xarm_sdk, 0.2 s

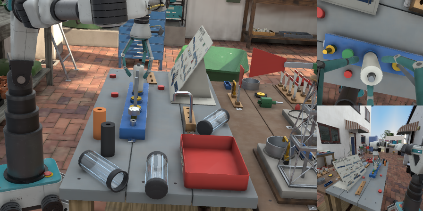R 435 -269 126, -2 -1 -100, -64 -77 2, 58, tips 0 -35 199, 31 18 199, -31 18 199. Base. Camera -129 -1680 574, 40 85 -36, 91 -40 6
arm.set_servo_cartesian([434.9, -268.8, 125.5, 178.8, 0.1, -40.0])
arm.set_gripper_position(284)
arm.move_thumb(0.0, -35.2, 199.2)
arm.move_index(30.7, 18.4, 199.0)
arm.move_middle(-30.7, 18.4, 199.0)
base.move(0.0, 0.0, 0.0)

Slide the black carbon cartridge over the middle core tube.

arm.set_servo_cartesian([435.1, -268.8, 137.3, 178.8, 0.1, -40.0])
arm.set_gripper_position(287)
arm.move_thumb(0.0, -35.7, 199.6)
arm.move_index(31.1, 18.6, 199.0)
arm.move_middle(-31.1, 18.6, 199.0)
base.move(0.0, 0.1, 0.0)
